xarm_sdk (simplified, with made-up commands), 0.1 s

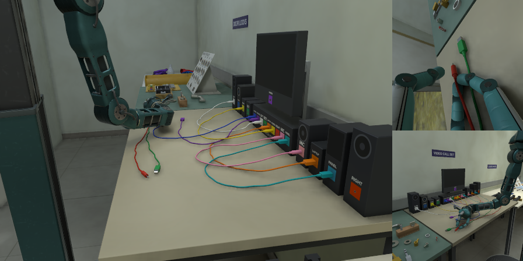R 338 401 867, -4 87 -49, 1 -49 -87, 17, tips 0 -34 154, 7 4 152, -8 5 153. Base. Camera 42 -922 1210, 36 88 -30, 92 -38 -3
arm.set_servo_cartesian([337.8, 400.5, 866.6, -119.1, 0.8, 2.4])
arm.set_gripper_position(99)
arm.move_thumb(0.0, -33.9, 153.6)
arm.move_index(6.7, 3.9, 152.2)
arm.move_middle(-7.9, 4.6, 152.8)
base.move(0.0, 0.0, 0.0)

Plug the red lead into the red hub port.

arm.set_servo_cartesian([337.9, 400.7, 865.8, -119.1, 0.9, 2.4])
arm.set_gripper_position(76)
arm.move_thumb(0.0, -26.9, 156.6)
arm.move_index(6.8, 4.5, 152.4)
arm.move_middle(-7.0, 4.4, 152.4)
